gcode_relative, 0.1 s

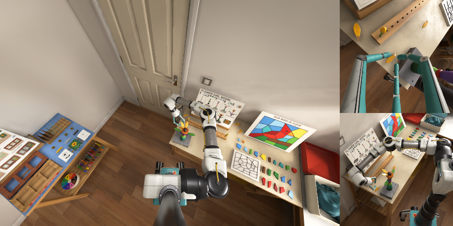R 531 -120 104, -25 -47 -85, -97 13 21, 26, tips 0 -25 200, 8 5 197, -21 12 200. Base. Camera 54 -4 1155, 49 1 -87, 2 -100 0

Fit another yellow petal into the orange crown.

G91 G1 X-0.2 Y0.1 Z-7.8 A-0.4 B0.6 C0.9 S26.0
